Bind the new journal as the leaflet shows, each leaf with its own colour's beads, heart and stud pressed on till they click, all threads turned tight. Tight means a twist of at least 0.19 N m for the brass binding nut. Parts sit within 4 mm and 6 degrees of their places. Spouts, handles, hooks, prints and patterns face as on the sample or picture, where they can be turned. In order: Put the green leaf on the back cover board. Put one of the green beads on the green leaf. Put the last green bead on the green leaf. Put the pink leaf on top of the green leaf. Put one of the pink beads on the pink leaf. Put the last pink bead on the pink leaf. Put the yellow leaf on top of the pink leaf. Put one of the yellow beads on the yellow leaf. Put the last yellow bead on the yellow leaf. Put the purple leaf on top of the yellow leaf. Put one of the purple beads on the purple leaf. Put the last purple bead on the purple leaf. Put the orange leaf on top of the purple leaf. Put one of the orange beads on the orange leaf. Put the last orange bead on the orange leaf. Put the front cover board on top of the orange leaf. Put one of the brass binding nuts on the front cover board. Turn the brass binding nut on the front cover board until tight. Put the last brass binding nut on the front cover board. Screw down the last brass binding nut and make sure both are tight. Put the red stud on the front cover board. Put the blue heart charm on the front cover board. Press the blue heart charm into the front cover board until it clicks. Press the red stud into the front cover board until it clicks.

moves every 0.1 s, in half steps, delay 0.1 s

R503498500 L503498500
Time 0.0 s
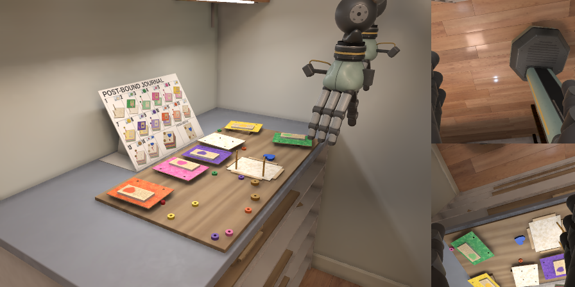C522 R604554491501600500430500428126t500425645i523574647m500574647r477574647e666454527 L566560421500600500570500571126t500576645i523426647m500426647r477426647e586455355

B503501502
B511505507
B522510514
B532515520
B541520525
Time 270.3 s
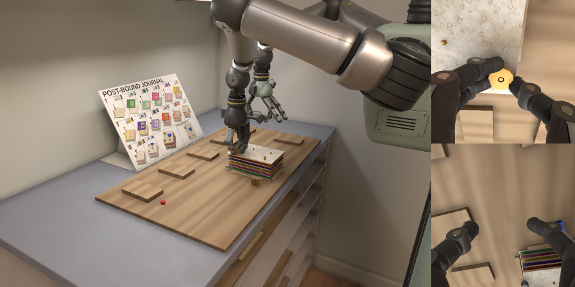C522 R542597560500600499579500438053t500464645i523603629m500534647r477603629e609495577 L516606502500600500435500424016t500515644i523492645m500481646r477418643e510497437

L504498499500534500500r500504501
hold
hold
L506498497500522500500e508492509
L507498499500546500500
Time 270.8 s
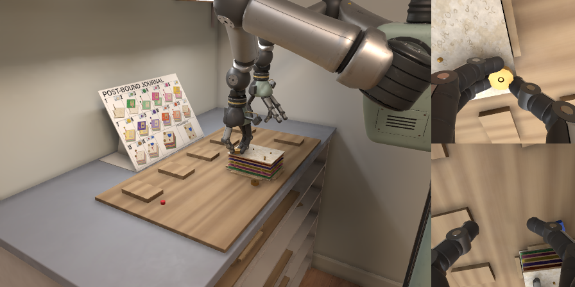C522 R542597560500600499579500438053t500464645i523603629m500534647r477603629e609495577 L516606503500600500423501436016t500515644i523492645m500481646r477422644e511496438

L507498499500556500500
L507498499499552499500
L506498497497532500500
L504500496499512501500
hold
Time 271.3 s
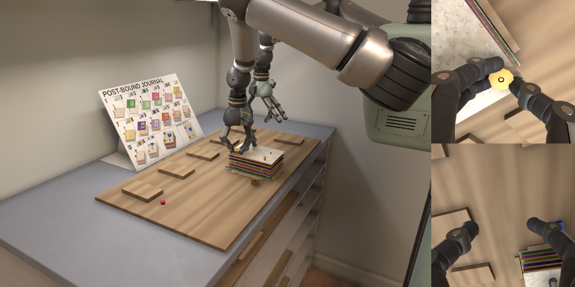C522 R542597560500600499579500438053t500464645i523603629m500534647r477603629e609495577 L516606503500600500404500471015t500515644i523492645m500481646r477422644e512493439

hold
L506498497500524500500
L506498497500546500500e513486510
L508498497500556500500e510490510
L507498496500552500500e499506504
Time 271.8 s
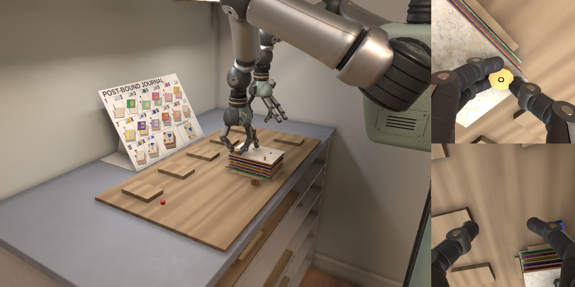C522 R542597560500600499579500438053t500464645i523603629m500534647r477603629e609495577 L517606503500600500400500498015t500515644i523492645m500482646r477422644e514491440

L506498497499534499500i500518491m500527487r500500501e496510501
L504500496
hold
hold
L506498494499524501500
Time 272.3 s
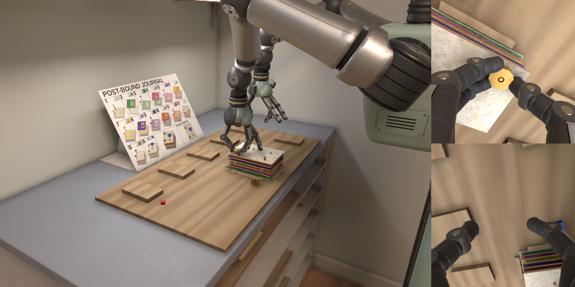C522 R542597560500600499579500438053t500464645i523603629m500534647r477603629e609495577 L517606503501600500401501513015t500515644i523491645m500482646r477422645e513492440

L506498494499546501500
L506500494500556500500
L506500494500554500500e496508499
L506498494500532500500e492514497
L503498494500512500500
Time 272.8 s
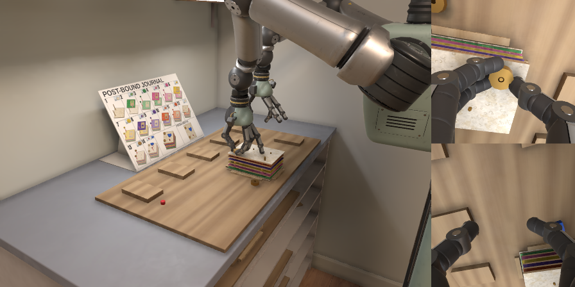C522 R542597560500600499579500438053t500464645i523603629m500534647r477603629e609496577 L518606503500600500414500551015t500515644i523491645m500482646r477422645e514492440

hold
hold
L503498494500490500500t500477488i500514494m500521491
L501500496500482500500t500492497i500505498m500508498
L501500496500482500500t500501500i500499500m500500501
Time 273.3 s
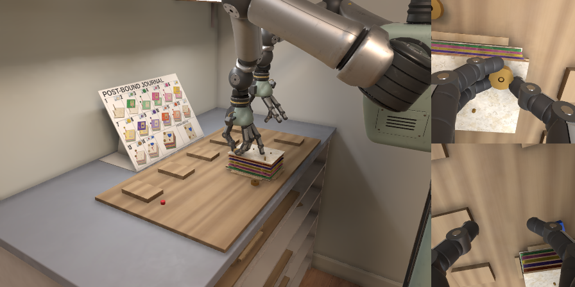C522 R542597560500600499579500438053t500464645i523603629m500534647r477603629e609496577 L518606503500600500412500548016t500515644i523491645m500481646r477422645e513492440

L501498496500484500500m500499500
L503498494500488500500i500499500
L503498497500492500500t500499499m500499499
L503498497500494500500t500501500i500496500m500497500
L503498497500488500500t500506499i500488500m500493500r500492496
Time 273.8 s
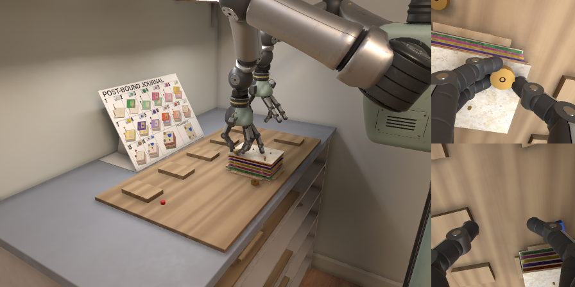C522 R542597560500600499579500438053t500464645i523603629m500534647r477603629e609496577 L518606503500600500408500538021t500518644i523490645m500480646r477422645e513493439

L501498496500456500500t500508500i500482501r500486492
L500498494500424500500t500509500i500482501r500486492
L499498493500408500500i500493501m500499501r500487491e486524494
L499500493500406500500t500502500i500500501m500501500r500488491
L500500494501406501500t500499500i500503500m500502500
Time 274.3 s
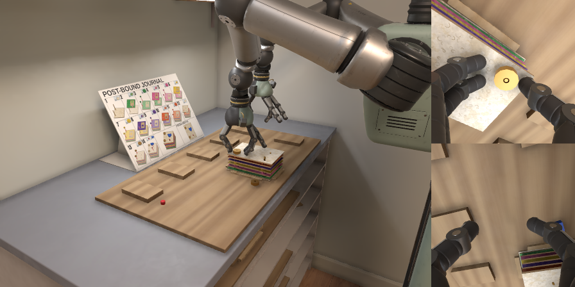C522 R542597560500600499579500438053t500464645i523603629m500534647r477603629e609495577 L518606502501600500402501482037t500528644i523473646m500473646r477406636e509498437

L501500496500406500500i500502500m500502500r500494495e489522494
L501498496500406500500
L501498496501406501500
L500498494501406501500r500499499
L500498494500406500500e492524497
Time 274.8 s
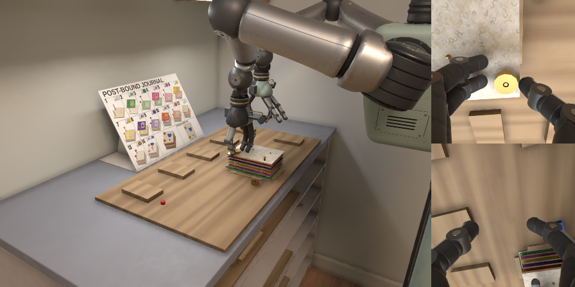C522 R542597560500600499579500438053t500464645i523603629m500534647r477603629e609496577 L517606501500600501460501408033t500526644i523475646m500475646r477398630e506505434

L500500494500406500500
L500500494500412500500
L500498497500446500500
L500498497501480501500
hold
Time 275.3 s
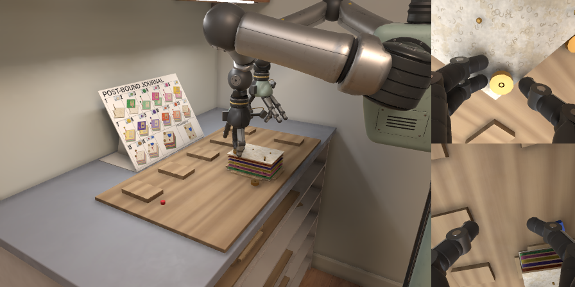C522 R542597560500600499579500438053t500464645i523603629m500534647r477603629e609496577 L517606501501600500519500402033t500526644i523476646m500475646r477398629e504509433

hold
L496498499500502500500i500501500m500501500
L490498499t500496500i500505500m500505500
L492498497500502500500
L497498497500504500500i500505500m500505500
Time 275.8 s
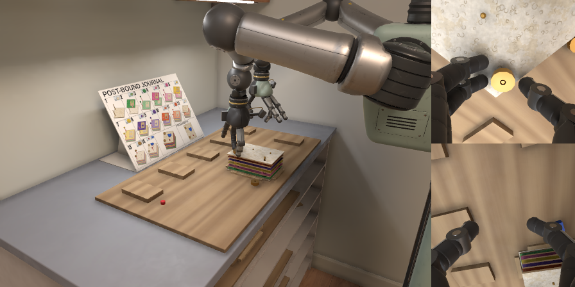C522 R542597560500600499579500438053t500464645i523603629m500534647r477603629e609496577 L516606501500600501518501402029t500525644i523478647m500478646r477398629e504509433

L503498497500504500500t500496500i500505500m500505500
L503498497i500505500m500505500e504494507
L501498499500502500500t500496501i500505500m500499500
L503498497500504500500t500496501i500505500m500499500
Lt500501500i500505500
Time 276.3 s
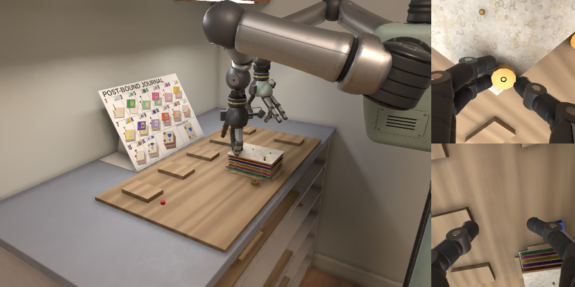C522 R542597560500600499579500438053t500464645i523603629m500534647r477603629e609495577 L516606501500600500515500401022t500520645i523486647m500480647r477398629e504508433

L500500497500502500500i500505500
L501500499500504500500i500505500
Li500505500
L503498497500502500500i500505500
L500500497500502500500t500499500i500501499m500502499
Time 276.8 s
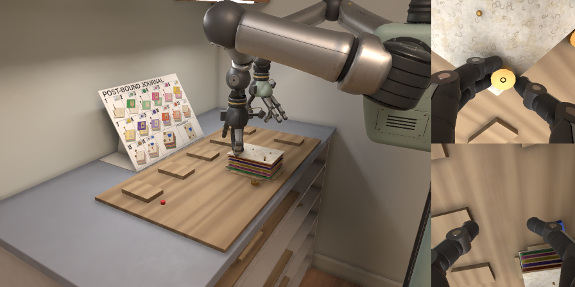C522 R542597560500600499579500438053t500464645i523603629m500534647r477603629e609495577 L516606501501600500513500401024t500521645i523491647m500480647r477398629e504508433

L500500497500502500500t500487495i500509495m500511496r500503503
L501500496500504500500t500476489i500518490m500520492r500506505
Lr500506505
L500498497500504500500t500477489i500518491m500521492r500506505
Lt500475487i500519489m500523490r500506505
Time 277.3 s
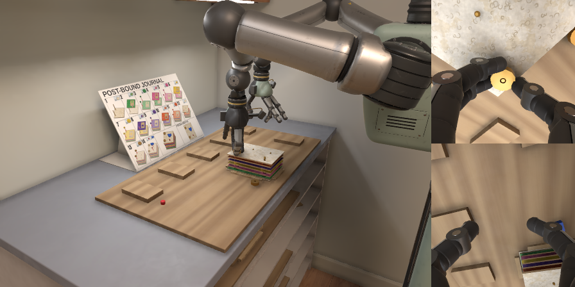C522 R542597560500600499579500438053t500464645i523603629m500534647r477603629e609495577 L516607501501600500510500401017t500517643i523495645m500482646r477403634e504508433

Lt500472485i500521488m500525489r500507505
Lr500506504
Lr500504503
Lr500505503
hold
